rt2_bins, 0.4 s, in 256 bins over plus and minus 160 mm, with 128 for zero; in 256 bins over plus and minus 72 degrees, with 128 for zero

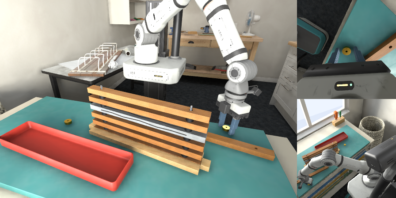R 436 471 36, 0 -1 -100, 78 63 0, 46. Base. Camera 1041 370 429, -84 -30 -45, -34 94 1

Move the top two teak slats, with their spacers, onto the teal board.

0 134 120 178 128 128 118 149 128 128 128
